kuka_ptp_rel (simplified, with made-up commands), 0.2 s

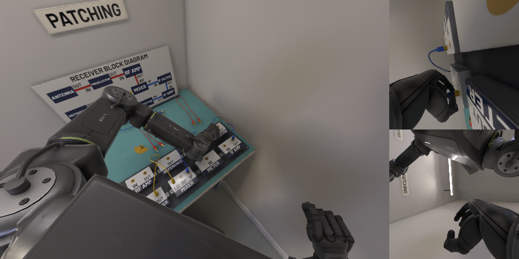R joints -50 11 16 135 157 -60 -154, 276 -188 1086, 91 42 8, -24 35 91, 12, tips 14 22 90, 14 57 91, 5 36 63, -8 34 55, -18 33 50. L joints 72 35 -119 109 -13 -70 51, 533 121 890, 68 47 -57, -61 79 -7, 0, tips 10 -35 88, 15 -53 92, 5 -37 53, -8 -36 47, -18 -35 43. Torso joints 788. Base. Head 22 53. Camera 119 28 1450, 56 23 -80, 38 -92 0

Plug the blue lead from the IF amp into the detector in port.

R: PTP_REL {A1 -0.14, A2 -0.06, A3 0.05, A4 0.05, A5 0.03, A6 -0.13, A7 -0.05}
L: PTP_REL {A1 0.34, A2 0.41, A3 0.29, A4 0.75, A5 0.04, A6 -0.33, A7 -0.23}
L: SET_thumb({thumb_x -1.5, thumb_y 3.6, thumb_z 5.6})
L: SET_index({index_x -1.7, index_y -4.2, index_z 4.9})
L: SET_middle({middle_x 0.0, middle_y 0.0, middle_z 1.0})
